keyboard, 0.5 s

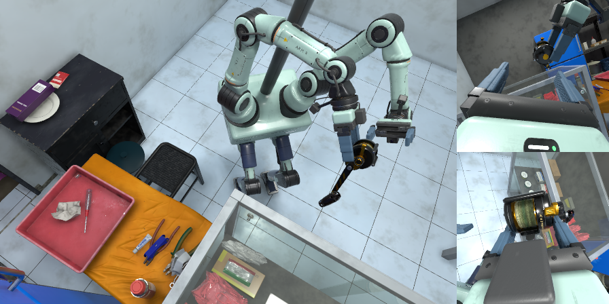R 371 710 393, 27 66 -70, -56 -49 -67, 79. L 511 751 459, -60 -41 -69, -78 51 37, 94. Camera 1158, 4 88 47, 100 -4 0

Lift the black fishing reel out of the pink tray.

R> d34 f1 w6 i2 e1 l3 x10
